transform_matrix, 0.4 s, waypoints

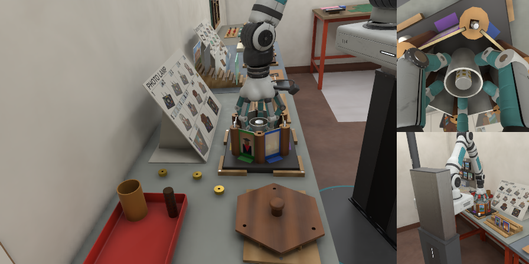R 498 75 103, 0 -1 -100, 99 -11 0, 67, tips 0 -41 147, 39 -13 147, 24 34 146, -25 34 147, -39 -13 147. Base. Camera 747 788 502, -8 -87 -48, -98 16 -12
matrix: 0.108 0.994 -0.001 0.498 0.994 -0.108 -0.007 0.075 -0.007 0.000 -1.000 0.103; gripper: 0.067; thumb: 0.000 -0.041 0.147; index: 0.039 -0.013 0.147; middle: 0.024 0.034 0.146; ring: -0.025 0.034 0.147; little: -0.039 -0.013 0.147
base: 0.000 0.000 0.000

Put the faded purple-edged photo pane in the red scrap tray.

matrix: 0.108 0.994 -0.001 0.498 0.994 -0.108 -0.007 0.075 -0.007 0.000 -1.000 0.113; gripper: 0.068; index: 0.040 -0.013 0.147; middle: 0.025 0.034 0.147; ring: -0.025 0.033 0.147
